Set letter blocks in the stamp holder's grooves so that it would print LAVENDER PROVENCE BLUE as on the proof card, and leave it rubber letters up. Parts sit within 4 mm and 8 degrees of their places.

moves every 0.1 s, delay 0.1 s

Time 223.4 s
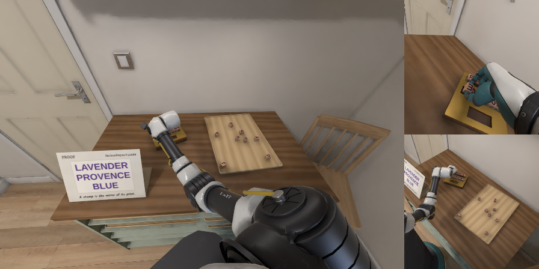C545 R437641395476597508453481586009t516530624i515563625m506545563r490543556l478542551e499618302 E460542

R502502497498500499500
R501501499494500497500
R499502502490500494500
R499503503489500493500
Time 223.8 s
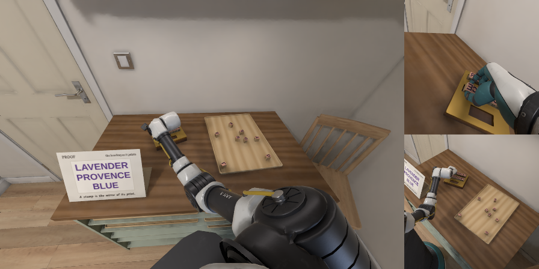C545 R438643394477597505453484587009t516530624i515564625m506545563r490543556l478542551e498617303 E460542

R499503503489500494500
R500501502493501496500
hold
R501498499
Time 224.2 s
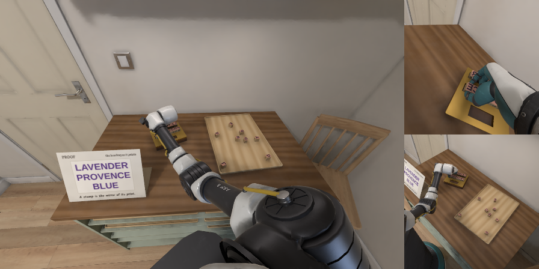C545 R437644395484598492452500588009t516530624i515563625m506545563r490543556l478542551e494610309 E460542

Rt499515495
hold
Rt499508498i501492498
Rt501500500i500500501
Rt500498500i500502500
Rt500497500i500502500
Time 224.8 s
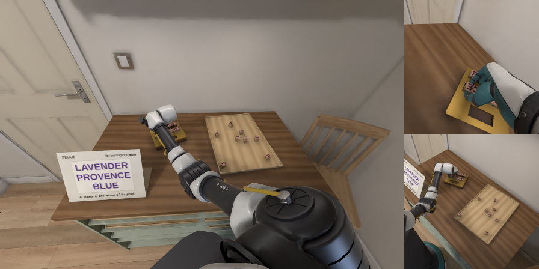C545 R437644395484598492453500588011t517529624i515565626m506545563r490543556l478542551e494610309 E460542

hold
hold
Ri500501500
hold
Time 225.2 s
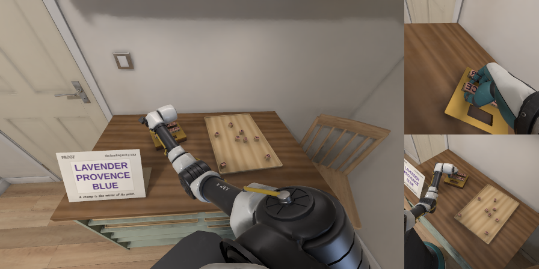C545 R437644395484598492453500588014t516527624i515566625m506545563r490543556l478542551e494610309 E460542

R499494499
R499488499t499499500i500501500m500501503r500500503l500499501
R501481499500499500500m500499506r500498506l501498505
R503475498500498500500i500501500m500497506r500497507l500498504
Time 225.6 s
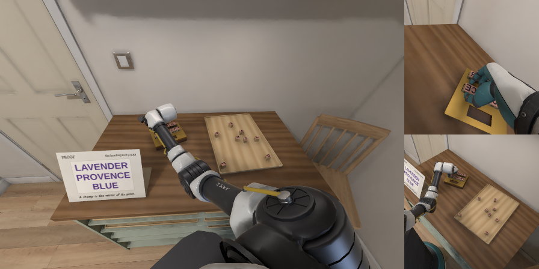C545 R437642395484598492453500588015t516526624i515567625m506546565r490543557l478541551e494610309 E460542

R510474499501494498500t500498501i500502500m500499506r500499504l501499506
R518478500502489497500t500498501m500501504r500500502
R529485501503483495500m500501503r500500502l501500504
R539492502504478495500m500500502l500500502
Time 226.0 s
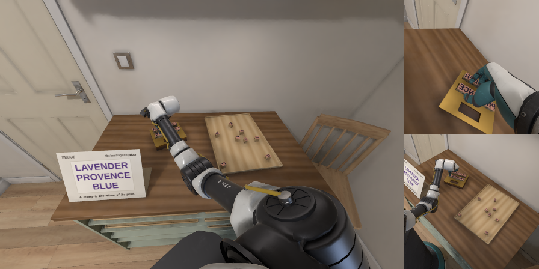C545 R442634396488599492444500583018t515524625i515570625m506544572r490541563l479539558e496609311 E460542

R546496502505474494500r500500502
R551498502506472494500m500500502r500499501
R552499502507471494500m500500501r500499501
R553500502508470495500
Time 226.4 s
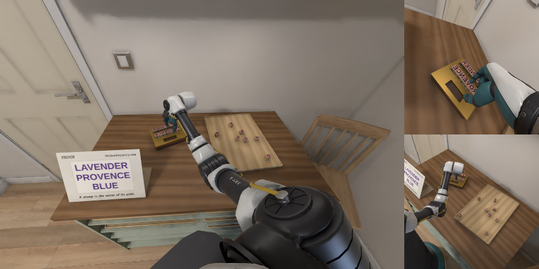C545 R460633397498600497420500560018t515524625i515570625m506544574r490540566l478539560e509610316 E460542

R552501502508470496500
R554502501509470497500
R554503501509470498500
R555505501509470498500
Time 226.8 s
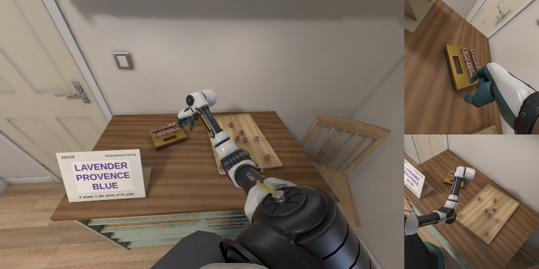C545 R480634399502600509403500524018t515524625i515570625m506544574r490540566l479539560e529609320 E460542

R555505502509469499500
R554506502509470500500
R554507502509470502500
R553508502508471502500
